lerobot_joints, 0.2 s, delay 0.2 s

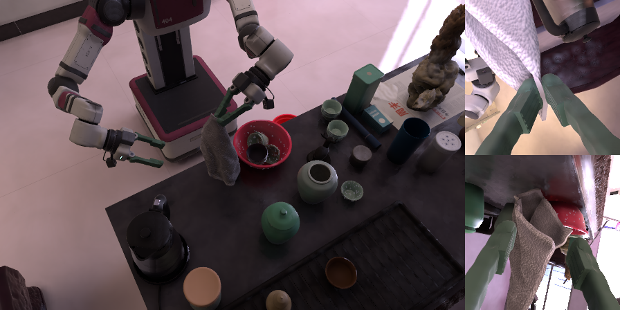R joints 17 54 104 98 -69 -42, 501 -273 131, 41 76 -51, -88 48 1, 50. L joints 74 -2 66 59 -86 -45, 598 -112 300, 15 -87 -47, 98 7 17, 2. Torso joints 370. Camera 1111 -378 1021, -47 28 -84, 50 86 0
{"right_j1.pos": 17.3, "right_j2.pos": 53.5, "right_j3.pos": 104.0, "right_j4.pos": 98.2, "right_j5.pos": -69.4, "right_j6.pos": -41.9, "right_grip.pos": 50, "left_j1.pos": 74.1, "left_j2.pos": -1.8, "left_j3.pos": 66.1, "left_j4.pos": 58.8, "left_j5.pos": -86.2, "left_j6.pos": -44.8, "left_grip.pos": 2, "t1.pos": 369.7}

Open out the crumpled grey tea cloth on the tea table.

{"right_j1.pos": 19.2, "right_j2.pos": 52.8, "right_j3.pos": 100.1, "right_j4.pos": 100.8, "right_j5.pos": -71.9, "right_j6.pos": -46.6, "right_grip.pos": 50, "left_j1.pos": 78.8, "left_j2.pos": 0.1, "left_j3.pos": 56.5, "left_j4.pos": 64.3, "left_j5.pos": -86.4, "left_j6.pos": -61.6, "left_grip.pos": 0, "t1.pos": 369.7}
